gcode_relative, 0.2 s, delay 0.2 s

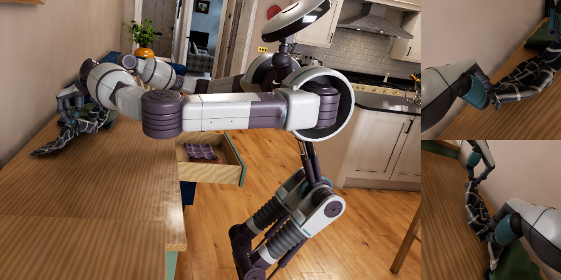R 802 -419 979, 4 2 -100, 85 52 5, 0, tips 21 48 153, 30 64 155, 3 60 154. L 892 -190 979, 3 -2 -100, -92 40 -3, 0, tips 21 -45 152, 30 -60 154, 8 -54 151. Base. Camera 584 1085 1436, -20 -91 -35, -98 16 15

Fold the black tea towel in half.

T1 G91 G1 X-1.0 Y8.7 Z19.5 A0.2 B-0.4 C-0.4 S0.0
T2 G91 G1 X-7.8 Y20.8 Z20.1 A-0.2 B-0.8 C1.1 S0.0
